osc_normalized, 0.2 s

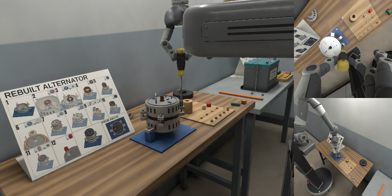R 322 -271 313, 0 0 -100, -86 -51 0, 25, tips 0 -25 175, 30 99 175, 0 23 177, -30 99 175. Base. Camera 21 530 433, 47 -82 -31, -88 -48 -7

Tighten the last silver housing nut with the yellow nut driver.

[0.003, 0.000, -0.001, 0.001, -0.003, -0.643, 0.87, 0.000, 0.000, 0.000, 0.000, 0.000, 0.000, 0.000, 0.000, 0.000, 0.000, 0.000, 0.000, 0.000, 0.000, 0.000]
